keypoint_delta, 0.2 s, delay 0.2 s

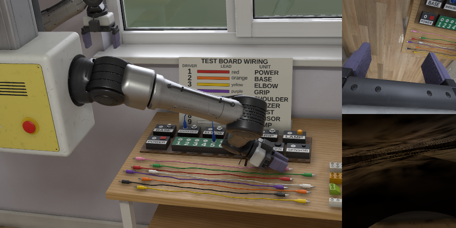R 277 951 1460, 85 47 -23, 26 0 97, 19. L -291 575 1723, 0 100 0, 96 0 -27, 94. Base. Camera 974, -4 45 89, 100 9 0

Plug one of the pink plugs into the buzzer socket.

R500500500505500518495500482 L500500500 B500500500
